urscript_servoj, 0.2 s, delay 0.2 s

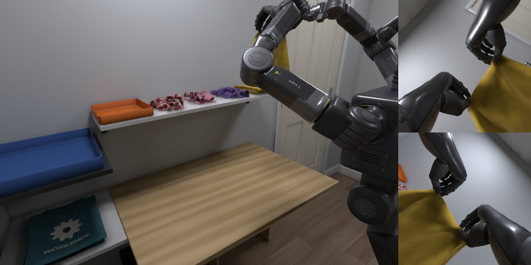R joints 132 32 -78 88 68 -65 28, 519 -80 1562, 75 0 -67, 58 50 64, 0, tips 18 39 124, 22 54 126, 4 52 127, -13 47 122, -28 48 109. L joints 120 23 -61 88 52 -79 31, 519 52 1561, 75 0 -67, -61 41 -68, 0, tips 15 -40 123, 22 -53 126, 4 -50 125, -13 -47 122, -27 -49 109. Torso joints 389. Base. Camera -259 877 1493, 80 -48 -35, -53 -85 -5
servoj([2.2973, 0.5598, -1.3666, 1.5425, 1.1802, -1.1279, 0.4867]) # right
rq_move(255) # right
set_thumb([0.018, 0.039, 0.124]) # right
set_index([0.022, 0.054, 0.126]) # right
set_middle([0.004, 0.052, 0.127]) # right
set_ring([-0.013, 0.047, 0.122]) # right
set_little([-0.028, 0.048, 0.109]) # right
servoj([2.0938, 0.4094, -1.0626, 1.5368, 0.9043, -1.3706, 0.5462]) # left
rq_move(255) # left
set_thumb([0.015, -0.040, 0.123]) # left
set_index([0.022, -0.053, 0.126]) # left
set_middle([0.004, -0.050, 0.125]) # left
set_ring([-0.013, -0.047, 0.122]) # left
set_little([-0.027, -0.049, 0.109]) # left
set_torso([0.389])
set_base([0.000, 0.000, 0.0000])

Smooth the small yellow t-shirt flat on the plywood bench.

servoj([2.3002, 0.5565, -1.3655, 1.5438, 1.1800, -1.1303, 0.4884]) # right
set_thumb([0.017, 0.057, 0.117]) # right
set_index([0.020, 0.042, 0.122]) # right
set_middle([0.005, 0.045, 0.123]) # right
set_ring([-0.013, 0.048, 0.122]) # right
servoj([2.0951, 0.4147, -1.0600, 1.5431, 0.9063, -1.3743, 0.5469]) # left
set_thumb([0.017, -0.054, 0.118]) # left
set_index([0.020, -0.042, 0.121]) # left
set_middle([0.004, -0.045, 0.123]) # left
set_base([0.000, 0.000, -0.0002])
